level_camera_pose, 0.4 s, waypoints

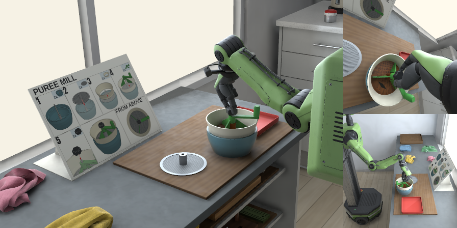R 159 615 1439, 29 94 -15, -28 24 93, 13, tips 16 27 124, 15 67 125, 6 43 71, -10 40 62. Base. Camera 764, -2 40 92, 100 5 0
R540654610529594485472524593013t500500500i500500500m500500500r500500500 B500500500

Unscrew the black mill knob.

R540654609548583528424524560000t501520494i503482494m500500495r500501496
